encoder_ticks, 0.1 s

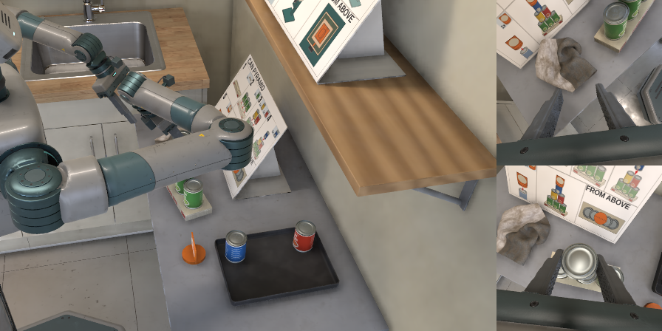R joints 87 1 -93 116 -124 99 109, 526 114 190, 52 3 -85, 6 -100 0, 57. L joints 37 85 -50 137 -114 56 4, 474 355 150, 44 -28 -86, -74 -65 -17, 60. Torso joints 775. Base. Camera 7 -1086 1225, 40 64 -65, 87 -49 6
3035,2064,988,3364,637,3179,3285,57,2471,3013,1480,3612,748,2680,2097,60,775,0,0,2048

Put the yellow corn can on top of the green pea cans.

3025,2051,968,3355,626,3172,3302,47,2473,3013,1481,3612,750,2682,2097,60,775,0,0,2048
